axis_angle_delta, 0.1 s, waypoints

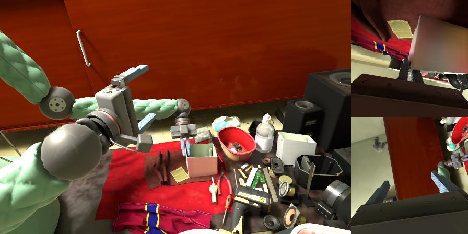R 693 -38 534, 51 86 0, 0 -1 -100, 110. L 778 233 112, -1 -77 -64, 100 0 -1, 9. Camera 756 -497 749, -1 85 -52, 99 -6 -10

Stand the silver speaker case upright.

right position: 0.0 0.0 0.0; rotation: -0.80 0.57 0.18 0.3
left position: 0.0 0.0 0.0; rotation: 1.00 0.04 0.01 0.8; gripper: 2.6
